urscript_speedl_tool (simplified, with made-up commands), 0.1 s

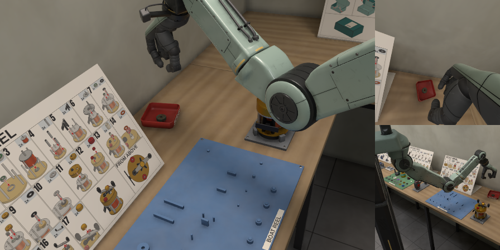R -87 442 839, 7 99 -12, -53 14 84, 18, tips 22 30 129, 23 82 131, 8 52 89, -13 49 80. Base. Camera 635, -5 60 80, 100 8 0

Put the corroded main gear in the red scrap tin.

halt
